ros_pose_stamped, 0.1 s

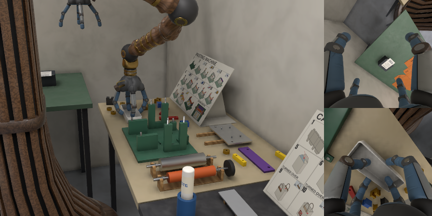R 375 114 31, 0 0 -100, 3 100 0, 67, tips 0 -42 179, 44 0 179, 0 44 179, -44 0 179. L 204 661 382, 0 0 -100, 0 -100 0, 195, tips 0 110 179, 110 0 179, 0 -110 179, -110 0 179. Base. Camera 51 -1338 605, 30 89 -35, 95 -31 2
right_pose: {position: {x: 0.3747, y: 0.1138, z: 0.0305}, orientation: {x: 0.014, y: 1.000, z: 0.000, w: 0.002}}
right_gripper: {position: 0.0671}
right_thumb: {thumb_x: 0.0000, thumb_y: -0.0422, thumb_z: 0.1791}
right_index: {index_x: 0.0445, index_y: 0.0000, index_z: 0.1792}
right_middle: {middle_x: 0.0000, middle_y: 0.0444, middle_z: 0.1791}
right_ring: {ring_x: -0.0445, ring_y: 0.0000, ring_z: 0.1791}
left_pose: {position: {x: 0.2039, y: 0.6611, z: 0.3822}, orientation: {x: 1.000, y: 0.000, z: -0.001, w: 0.001}}
left_gripper: {position: 0.1954}
left_thumb: {thumb_x: 0.0000, thumb_y: 0.1097, thumb_z: 0.1789}
left_index: {index_x: 0.1097, index_y: 0.0000, index_z: 0.1789}
left_middle: {middle_x: 0.0000, middle_y: -0.1098, middle_z: 0.1788}
left_ring: {ring_x: -0.1098, ring_y: 0.0000, ring_z: 0.1788}
base: {forward: 0.0000, left: 0.0000, turn_left: 0.000}

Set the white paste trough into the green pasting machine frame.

right_pose: {position: {x: 0.3748, y: 0.1134, z: 0.0299}, orientation: {x: 0.014, y: 1.000, z: 0.001, w: 0.002}}
right_gripper: {position: 0.0577}
right_thumb: {thumb_x: 0.0000, thumb_y: -0.0379, thumb_z: 0.1771}
right_index: {index_x: 0.0370, index_y: 0.0000, index_z: 0.1763}
right_middle: {middle_x: 0.0000, middle_y: 0.0371, middle_z: 0.1762}
right_ring: {ring_x: -0.0370, ring_y: 0.0000, ring_z: 0.1763}
base: {forward: 0.0000, left: 0.0001, turn_left: 0.000}
